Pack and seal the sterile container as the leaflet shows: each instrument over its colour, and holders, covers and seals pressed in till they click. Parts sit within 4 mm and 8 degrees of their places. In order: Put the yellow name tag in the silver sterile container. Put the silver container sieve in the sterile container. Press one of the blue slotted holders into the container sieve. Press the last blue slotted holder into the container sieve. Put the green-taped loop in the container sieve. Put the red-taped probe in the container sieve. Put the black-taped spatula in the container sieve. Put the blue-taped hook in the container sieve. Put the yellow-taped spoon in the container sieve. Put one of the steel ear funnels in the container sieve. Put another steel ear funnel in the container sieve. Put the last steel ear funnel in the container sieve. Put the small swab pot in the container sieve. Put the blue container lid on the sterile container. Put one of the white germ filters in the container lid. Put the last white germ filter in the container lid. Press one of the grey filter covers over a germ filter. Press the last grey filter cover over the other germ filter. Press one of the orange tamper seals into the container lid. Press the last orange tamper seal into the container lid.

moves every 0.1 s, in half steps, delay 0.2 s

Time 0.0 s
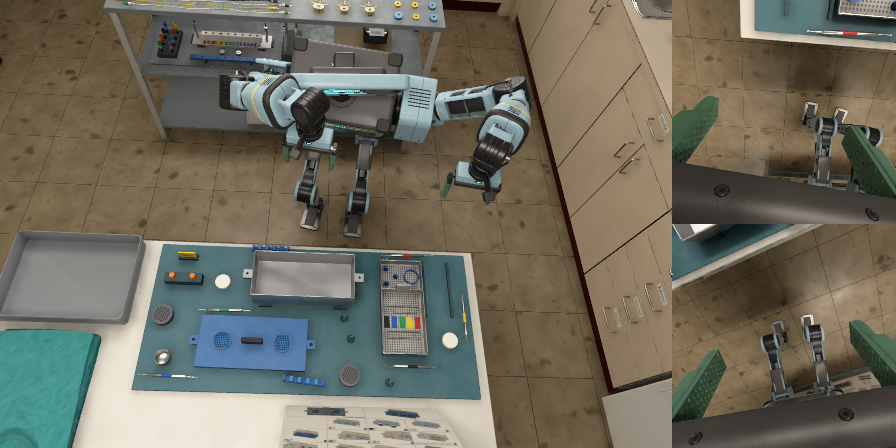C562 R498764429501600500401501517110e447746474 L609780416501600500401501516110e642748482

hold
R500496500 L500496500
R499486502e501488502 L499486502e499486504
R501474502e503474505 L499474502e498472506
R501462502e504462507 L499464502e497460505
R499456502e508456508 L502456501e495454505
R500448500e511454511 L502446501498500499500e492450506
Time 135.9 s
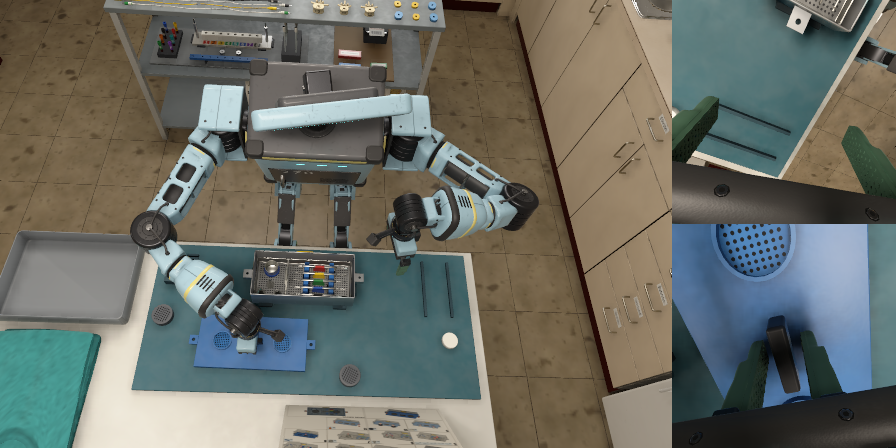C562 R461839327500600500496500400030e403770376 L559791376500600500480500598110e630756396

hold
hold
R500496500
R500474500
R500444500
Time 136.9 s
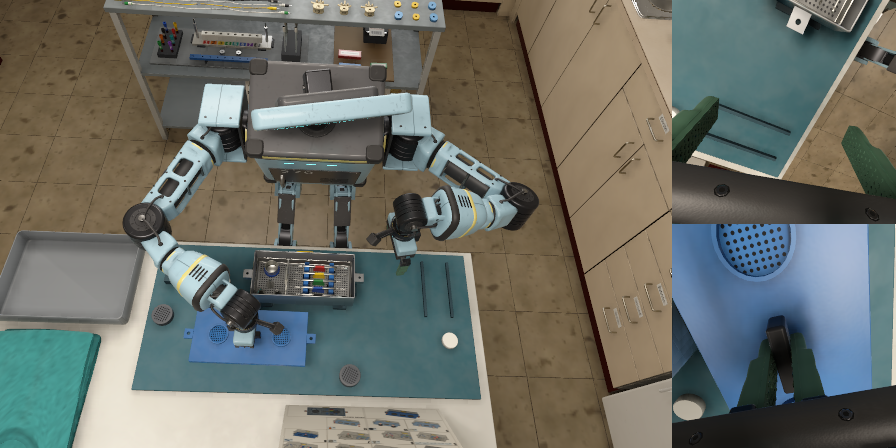C562 R461821327500600500497500400013e402761376 L559791376500600500480500598110e630756396

R550488569e505494497
R559498582e512500495 L500500500
R562498587e517500492
R565498590501498498500e526500488
R563500589e537502485
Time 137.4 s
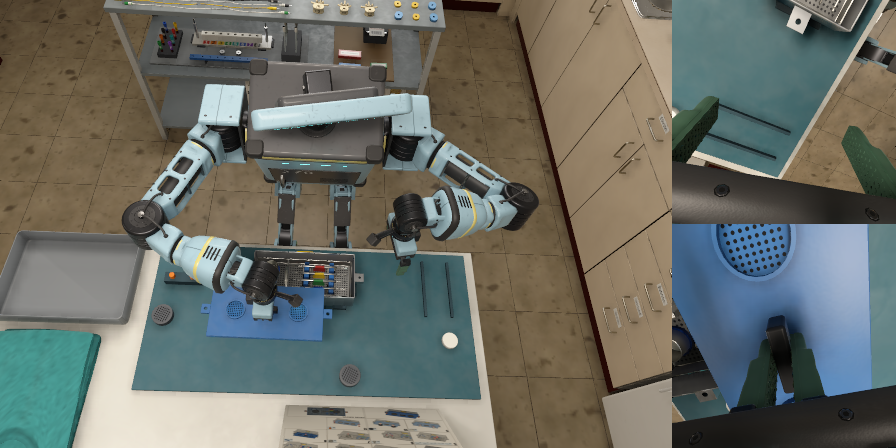C562 R472815342500600499497499400013e403758375 L559791376500600500480500598110e630756396

R564498587e544500483
R562500587e550500482
R553502574e545502485
R541500556e542502488
R522502533502498501500e522502494
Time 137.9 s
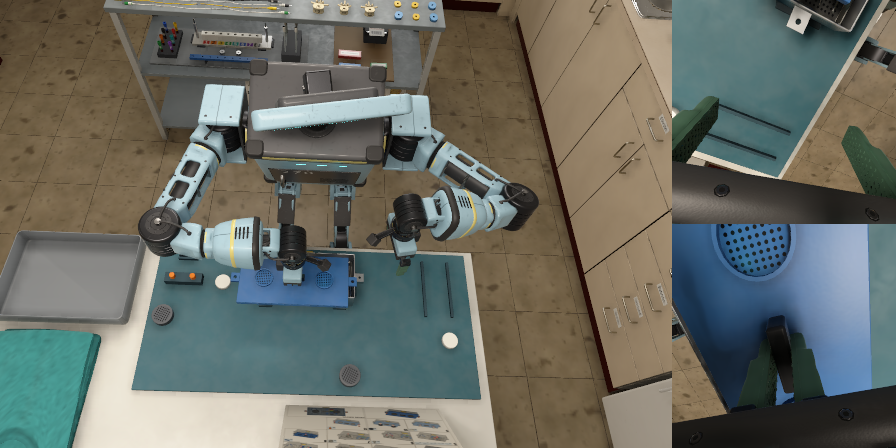C562 R489815365500600499498499400013e413758371 L559791376500600500480500598110e630756396

hold
R500498500
hold
R500498500498500499500
R499500504493500496500
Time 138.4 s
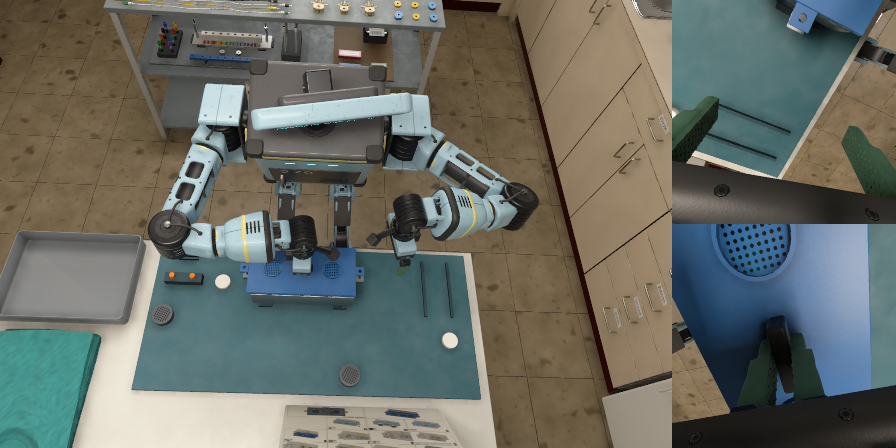C562 R495815373500600500498500400013e418758369 L559791375500600500480500598110e630756396

R497506510487500493500
R496512507491500494500
R499516502497500497500
R505512495
R510506492
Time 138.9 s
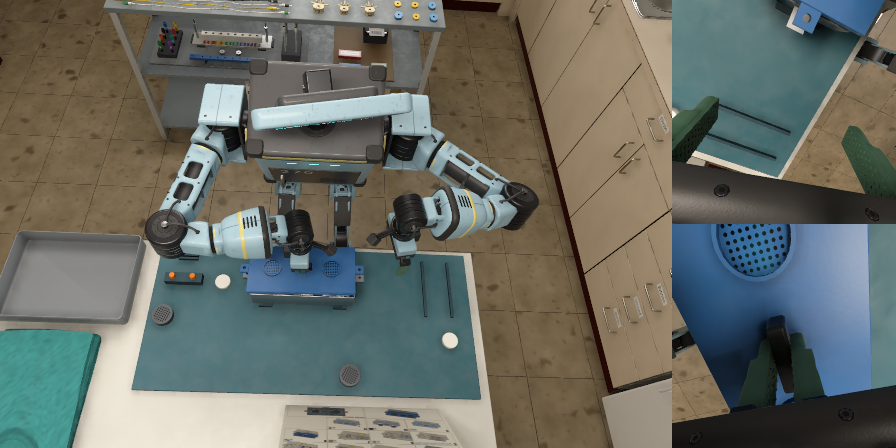C562 R495817374504600493498494400013e416759370 L559791376500600500480500598110e630756396

R508506494503500503500
R503510497507500504500
R501514498507500504500
R501516498507500504500
R500512500
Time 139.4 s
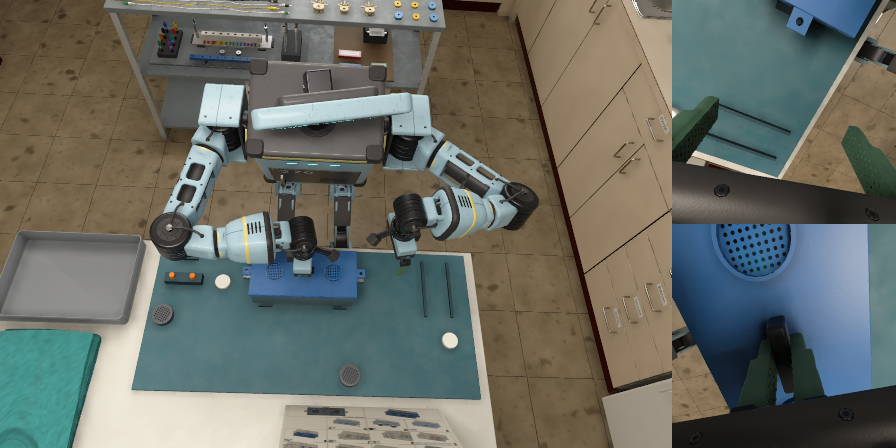C562 R496821373502600497498497400013e418761369 L559791376500600500480500598110e630756396

R499506502
R499504502
hold
hold
R500504500501500498515
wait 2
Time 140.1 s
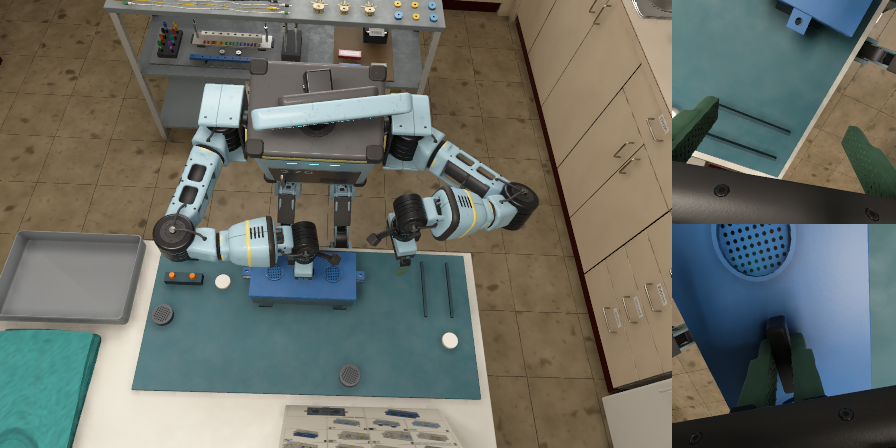C562 R496823373499600500498500400013e420762369 L559791376500600500480500598110e630756396

R500502500498500499500
R500490500
R500468500
R492452500500506500500
R482452499500520500500
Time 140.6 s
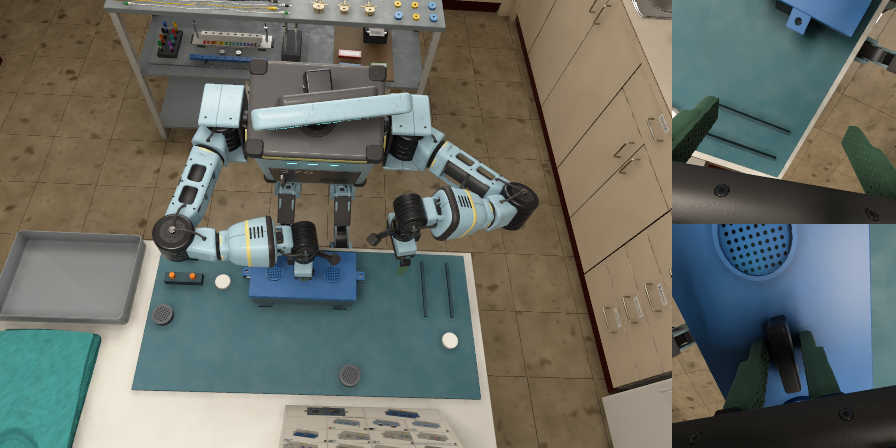C562 R496822373500600500498500400028e420762369 L559791376500600500480500598110e630756396

R468466498500530500531e467476508
R455482498500534500500e455484513
R447496498500534500500e445494519
R445500498500536500500
R443502497502536501500
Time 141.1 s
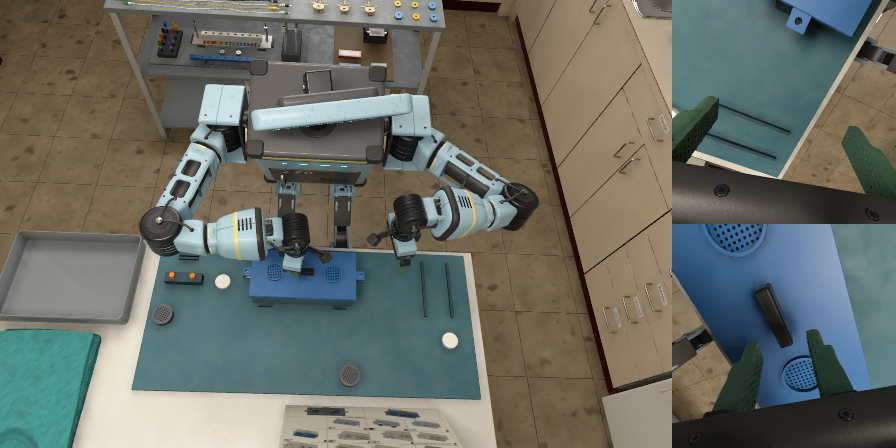C562 R489813373500600499479499402047e413756371 L559791376500600500480500598110e630756396

R445504498502534501500
R445506498500534500500
R444508500500534500500
R444508500500536500500
R445508498500536500500
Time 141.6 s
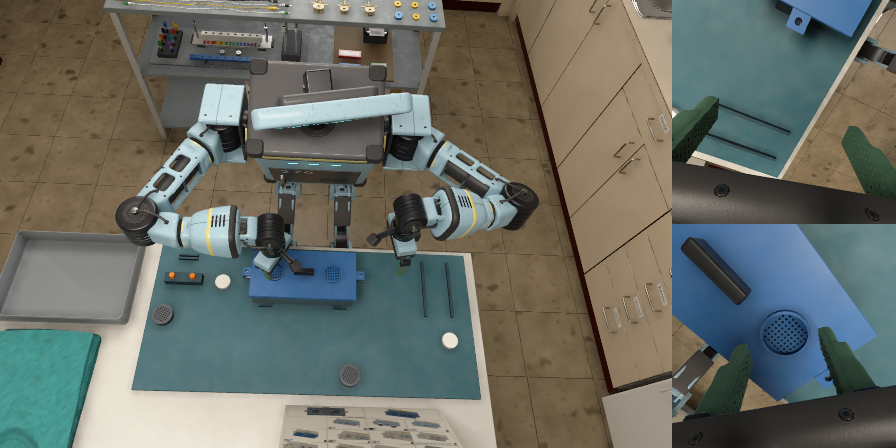C562 R474813373500600500448500414059e398757378 L559791376500600500480500598110e630756396

R445508498500534500500
R445510498500534500500e455498538
R445510498500536500500
R445508498500536500500
R445508498500534500500
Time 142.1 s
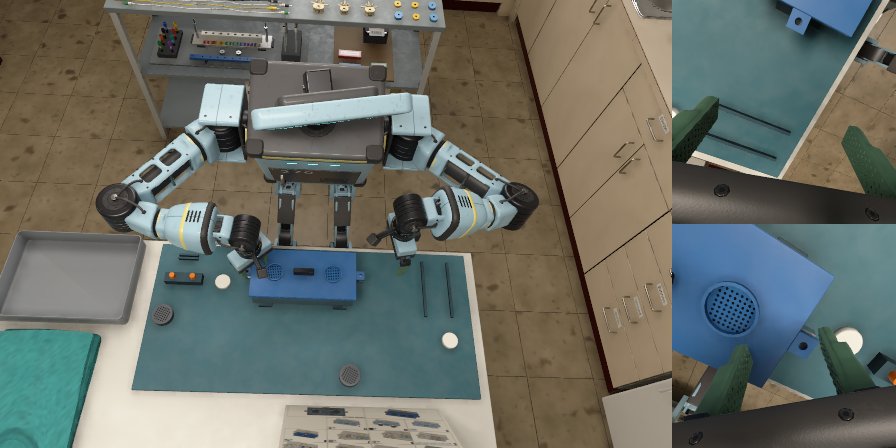C562 R459816372500600500423500436059e384758388 L559791376500600500480500598110e630756396

R445510498502534501500
R447514498502536501500
R449518499500536500500
R455528498499534502500
R463538499499534502500
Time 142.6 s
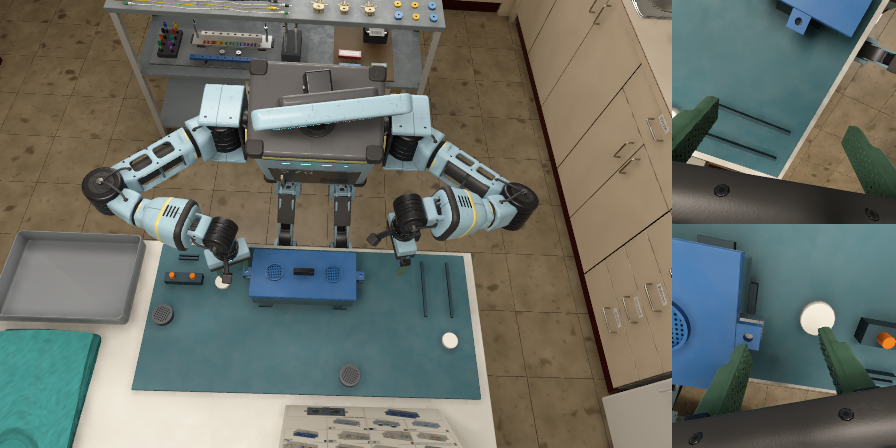C562 R445818372500600500408500462059e372760400 L559791376500600500480500598110e630756396

R471544499500534500500
R478544498500532500500
R484534500500524500500e493506513
hold
hold
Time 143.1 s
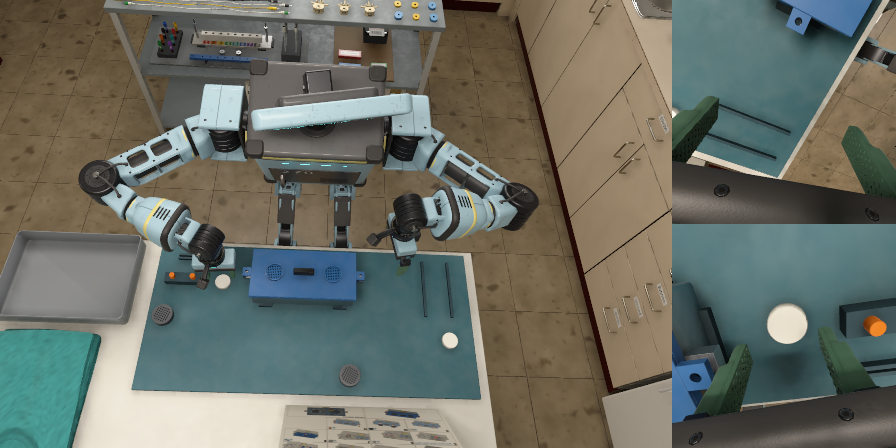C562 R435827372500600500400500494059e367764408 L559791376500600500480500598110e630756396

hold
R502522499
R504544499
R504550501
R502540501
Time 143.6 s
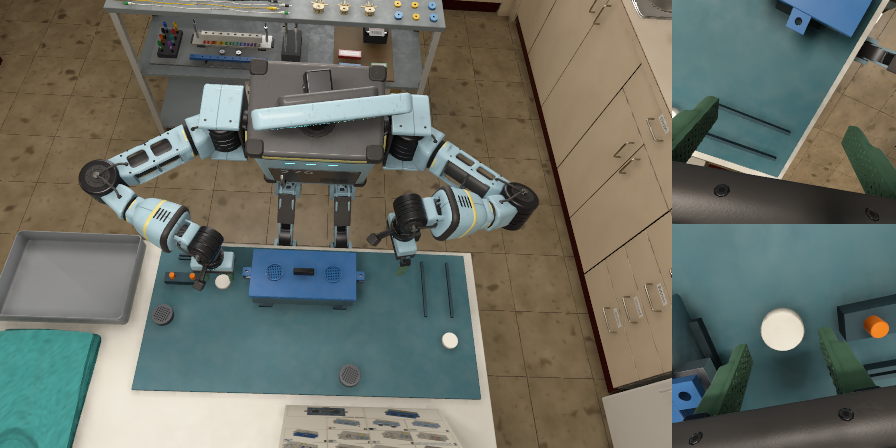C562 R434832372500600500400500501059e367764408 L559791376500600500480500598110e630756396

R501524502
hold
R500500500
R500500500500500500482
hold
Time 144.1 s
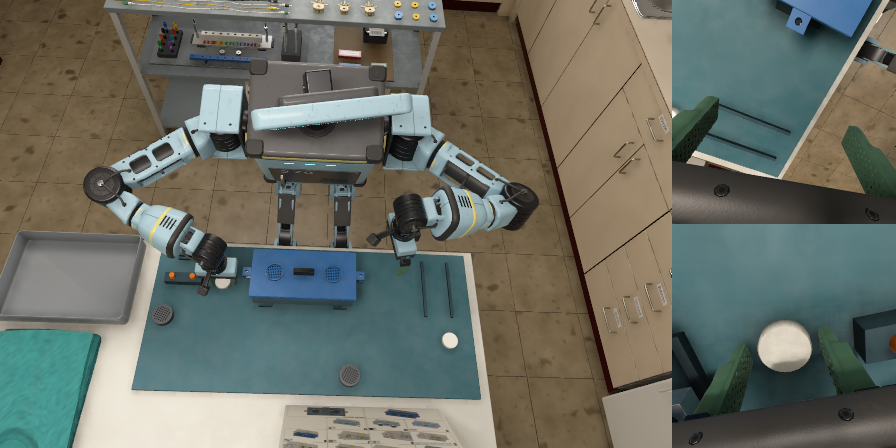C562 R434841372500600500400500501059e368768407 L559791376500600500480500598110e630756396

R500500500
R500500500500500500496
R500496500
R502474499
R504446499
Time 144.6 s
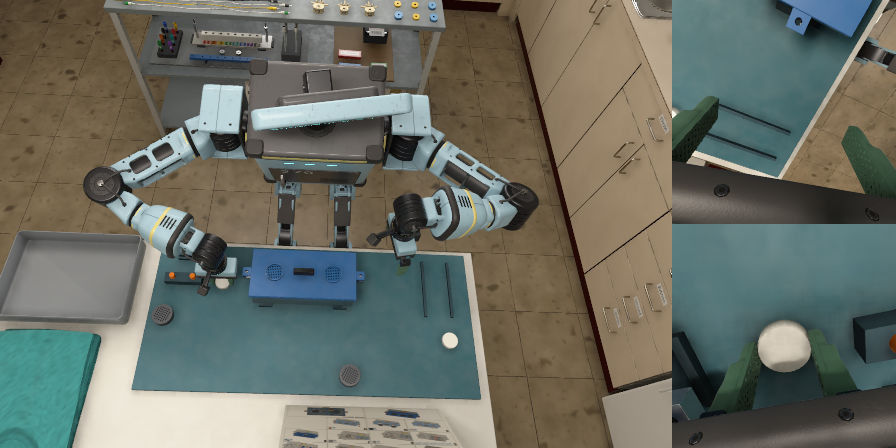C562 R434841372500600500400500501043e368768407 L559791376500600500480500598110e630756396

R513420499e500462492
R525406498
R540416498
R554438498
R575466497
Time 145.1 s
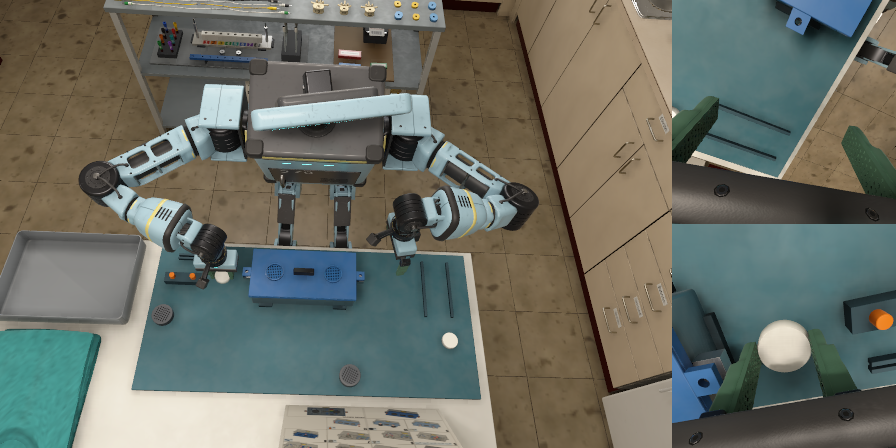C562 R437825371500600499400500501043e369761405 L559791376500600500480500598110e630756396

R596486496
R609496496e582498416
R607496495e588496424
R592496495e580498440
R571498498e563502459
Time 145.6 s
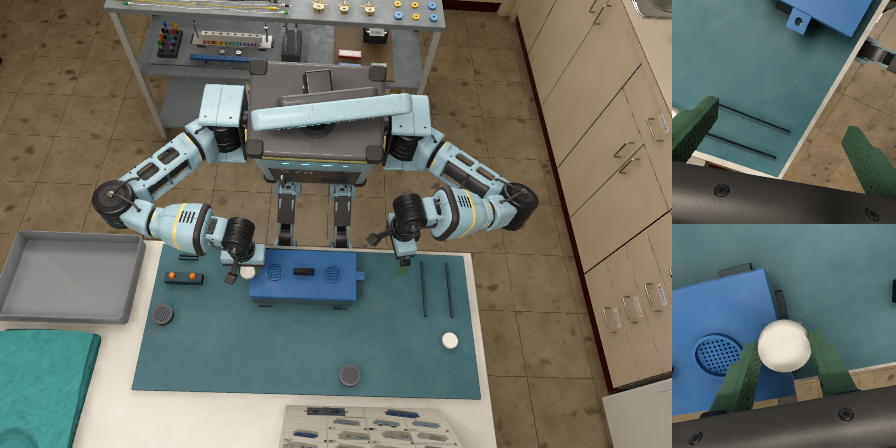C562 R456816371499600500400499501043e384759387 L559791376500600500480500598110e630756396

R540498498e532502480
R513500499e505500495
R500500500501500498500
hold
R499502502498500499500
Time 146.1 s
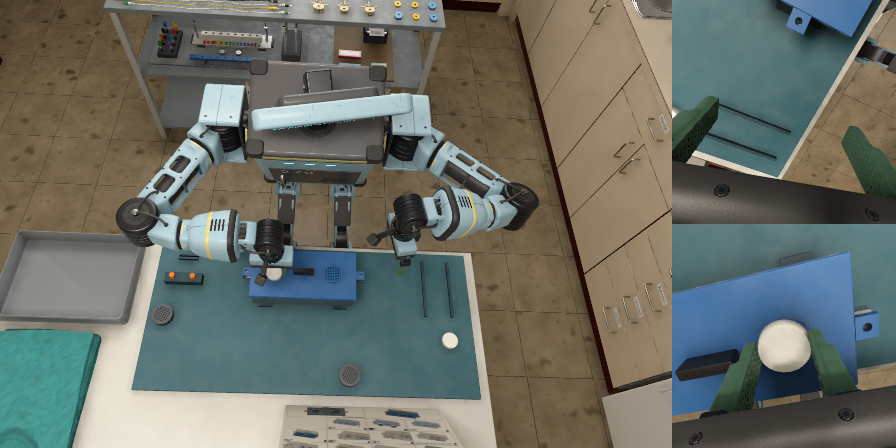C562 R475815370499600500400499501043e399759377 L559791375500600500480500598110e630756396

R500506506490500499500
R499510512482500499500
R496512515479500501500
R496512514481500501500
R500514508488500499500
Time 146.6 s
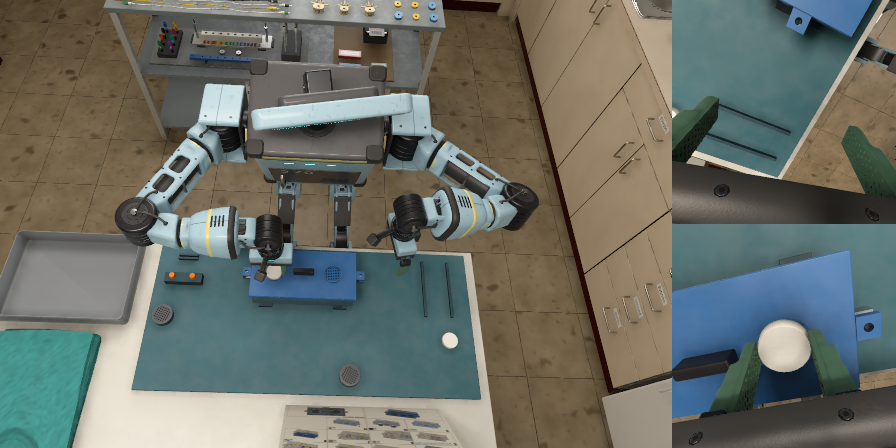C562 R475816371500600495400500501043e398759378 L559791375500600500480500598110e630756396

R501514504496500499500
R499510504
R500504506502500501500
R501504504512500501500
R500506500521500499500
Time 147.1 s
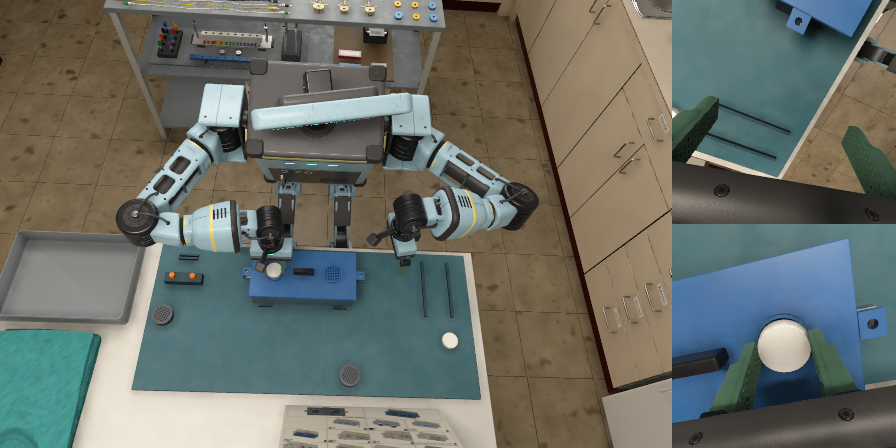C562 R474820373500599484400500501043e397761378 L559791375500600500480500598110e630756396

R499508496521500499500
R499506496516500500500
R501504498
hold
hold
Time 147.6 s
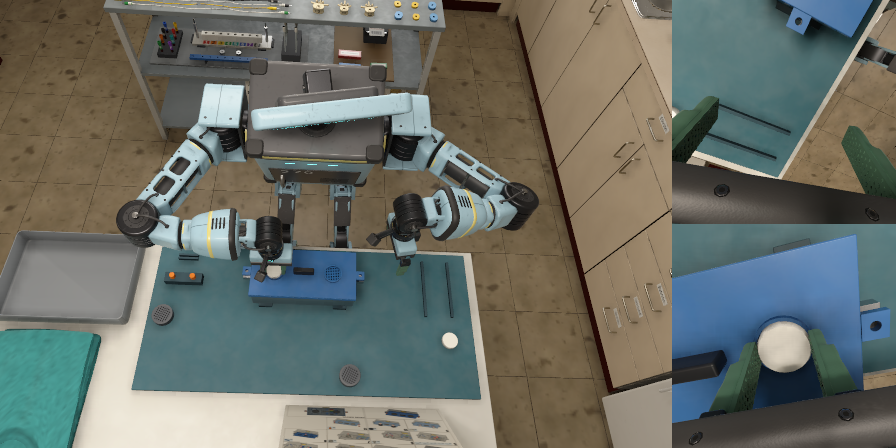C562 R474821373500600499400500501043e397762378 L559791376500600500480500598110e630756396

R500502500500500500511
hold
hold
hold
R496490499 L508506492500494500460
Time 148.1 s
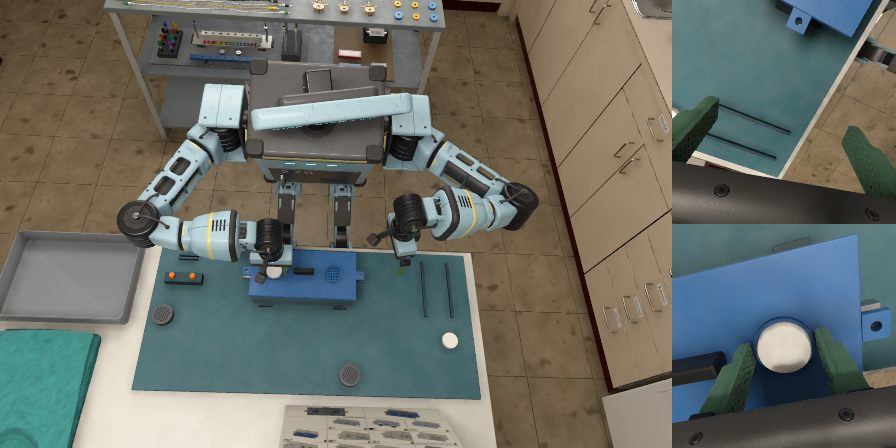C562 R474821373500600499400500501054e398762378 L559791375500600500480500598110e630756396

R491470496 L523520475500480500460
R476464489500500500520 L535530462500470500460
R453478483e455480528 L540536457499466502500
R428494475e439486542 L541536455499464502500
R409502468 L543536454500462500465
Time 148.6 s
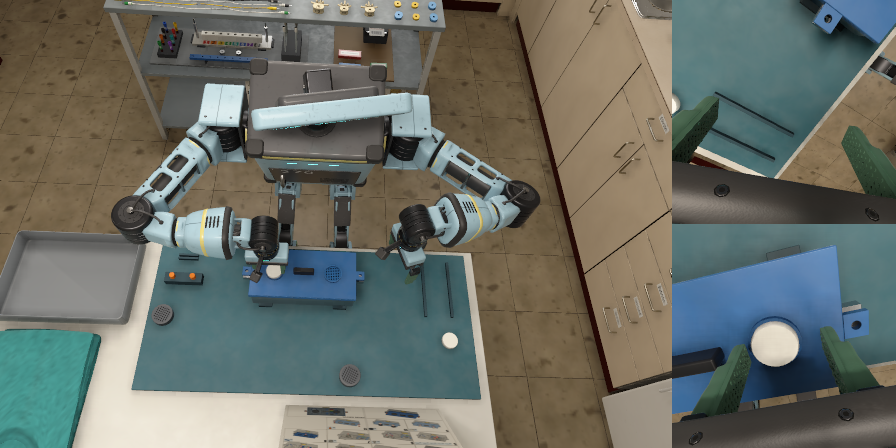C562 R470816372500600499400500501070e395760379 L564796370500600500465500594103e632758399

R402508464 L541536453500462500500
R400514463 L543536454500462500500
R400522463 L543538454498462499500
R402524464 L543538455498464499500
R402524464e461500554 L543538454500464500500
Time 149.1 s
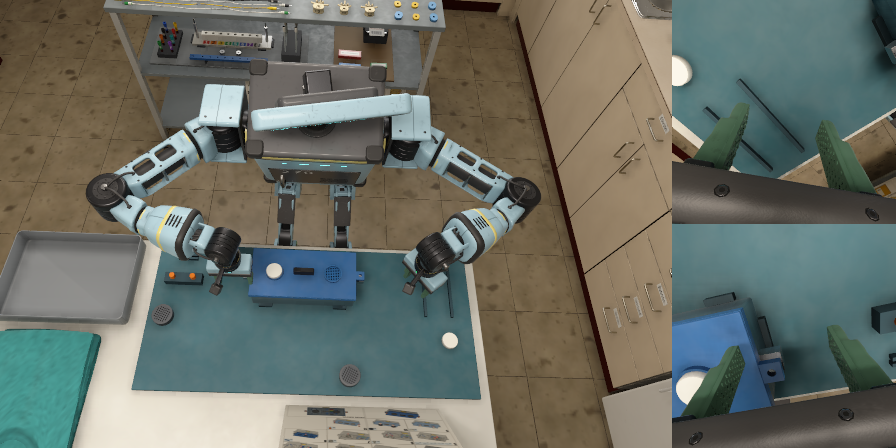C562 R445818363500600500400500501074e377759394 L576806357500600500434499576060e636762404

R402524464 L543536454500462500500
R400524463499500502500 L543536454500462500500
R402524464 L543536454500462500500
R404522464 L541536453498464499500
R402524464 L541538453498464499500e492508490
